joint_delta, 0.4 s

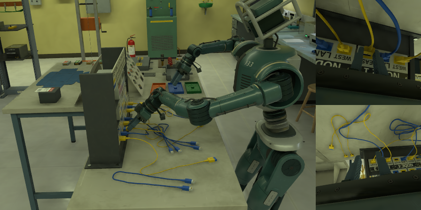R joints 76 96 -75 128 80 -57 20, 419 -370 1057, 56 14 -82, -26 97 -1, 35. L joints 76 12 -88 77 33 -71 75, 638 10 971, 71 1 -70, -1 100 1, 23. Torso joints 442. Base. Camera 481 1387 1615, 2 -93 -37, -100 0 -3

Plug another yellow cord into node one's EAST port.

R500499500499500500500500 L501488504464505517483477 B500500500
